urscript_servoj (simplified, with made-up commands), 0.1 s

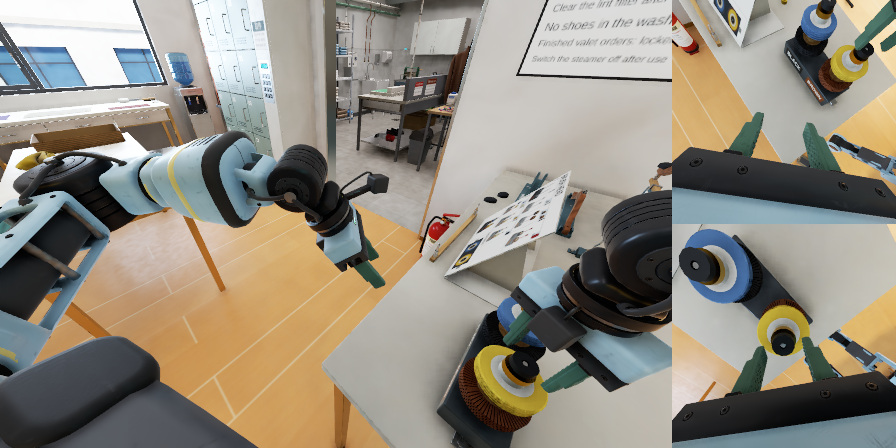R joints 142 39 -107 119 -73 80 127, 424 -155 999, 1 0 -100, -78 -62 -1, 48. L joints 123 47 -87 120 -87 61 9, 474 84 1025, 23 -52 -83, -91 -42 1, 54. Torso joints 406. Base. Camera 194 35 1327, 73 32 -60, 40 -92 0
right: servoj([2.4840, 0.6890, -1.8716, 2.0736, -1.2785, 1.4012, 2.2110])
right: rq_move(143)
left: servoj([2.1514, 0.8227, -1.5171, 2.0923, -1.5113, 1.0571, 0.1558])
left: rq_move(129)
set_torso([0.406])
set_base([0.000, 0.000, 0.0000])

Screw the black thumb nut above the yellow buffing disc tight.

right: servoj([2.5504, 0.7366, -1.8215, 2.1158, -1.2008, 1.4657, 2.2146])
right: rq_move(109)
left: servoj([2.1518, 0.8219, -1.5172, 2.0931, -1.5122, 1.0574, 0.1577])
